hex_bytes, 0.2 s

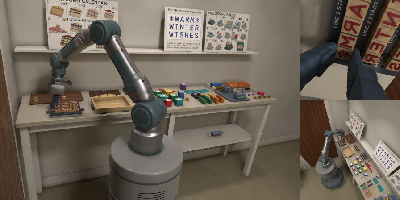R -493 572 1202, -13 99 -9, 36 -3 -93, 23. Base. Camera 609, 3 38 92, 100 -9 0

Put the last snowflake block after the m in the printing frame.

8008067F480080080093A800800800
